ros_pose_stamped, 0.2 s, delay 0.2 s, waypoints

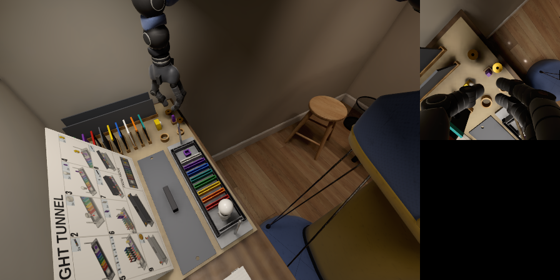R 626 -533 135, 0 1 -100, -92 39 1, 19, tips 0 -22 176, 15 20 178, -15 20 178. Base. Camera 549 94 663, -9 -62 -78, -99 13 1
pose: {position: {x: 0.6263, y: -0.5334, z: 0.1354}, orientation: {x: -0.551, y: 0.834, z: 0.004, w: 0.002}}
gripper: {position: 0.0191}
thumb: {thumb_x: 0.0000, thumb_y: -0.0216, thumb_z: 0.1763}
index: {index_x: 0.0152, index_y: 0.0198, index_z: 0.1779}
middle: {middle_x: -0.0152, middle_y: 0.0202, middle_z: 0.1779}
base: {forward: 0.0000, left: 0.0000, turn_left: 0.000}

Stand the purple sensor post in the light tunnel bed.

pose: {position: {x: 0.6311, y: -0.5432, z: 0.1015}, orientation: {x: -0.541, y: 0.841, z: -0.003, w: 0.001}}
gripper: {position: 0.0194}
thumb: {thumb_x: 0.0000, thumb_y: -0.0219, thumb_z: 0.1764}
index: {index_x: 0.0152, index_y: 0.0202, index_z: 0.1780}
middle: {middle_x: -0.0152, middle_y: 0.0202, middle_z: 0.1781}
base: {forward: 0.0000, left: 0.0000, turn_left: 0.001}
